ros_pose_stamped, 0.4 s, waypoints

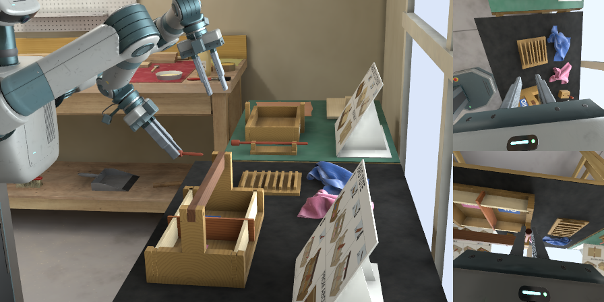R 468 100 1009, 64 -2 -77, 4 100 1, 16. L 560 297 1146, 31 0 -95, 95 -3 31, 38. Base. Camera 865 -1543 1559, -14 94 -31, 99 14 -3
right_pose: {position: {x: 0.4679, y: 0.0999, z: 1.0088}, orientation: {x: 0.020, y: 0.940, z: -0.002, w: 0.340}}
right_gripper: {position: 0.0164}
left_pose: {position: {x: 0.5596, y: 0.2974, z: 1.1461}, orientation: {x: 0.709, y: 0.688, z: 0.111, w: 0.110}}
left_gripper: {position: 0.0384}
base: {forward: 0.0000, left: 0.0000, turn_left: 0.000}

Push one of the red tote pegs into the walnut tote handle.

right_pose: {position: {x: 0.4814, y: 0.1005, z: 0.9998}, orientation: {x: 0.013, y: 0.941, z: -0.001, w: 0.340}}
right_gripper: {position: 0.0000}
left_pose: {position: {x: 0.5596, y: 0.2966, z: 1.1464}, orientation: {x: 0.708, y: 0.689, z: 0.110, w: 0.109}}
base: {forward: -0.0001, left: -0.0002, turn_left: 0.000}
